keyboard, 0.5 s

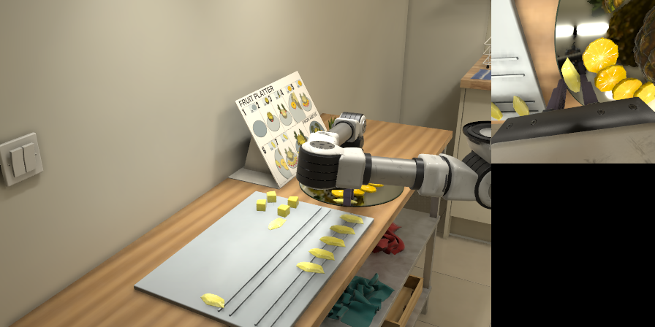R 267 701 1362, -1 100 -1, 37 1 93, 28. Base. Camera 718, -2 39 92, 100 4 0

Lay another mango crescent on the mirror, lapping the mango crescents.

> r8 z5
